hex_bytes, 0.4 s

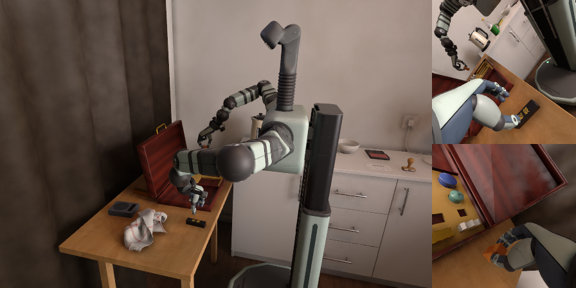R -57 532 1422, 0 100 1, -100 0 -2, 18, tips 13 23 104, 19 54 105, 5 53 106, -8 36 47. L -64 563 857, 1 100 1, -34 1 -94, 39, tips 13 -13 105, 20 -65 106, 5 -65 105, -9 -34 55. Base. Camera 637, 0 34 94, 100 -1 0

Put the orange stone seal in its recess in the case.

C0E9BD7FF802813A6FF7D8008008008008008008008008008008008007F980A805800800800855800800800800800800800800800800800800800800800
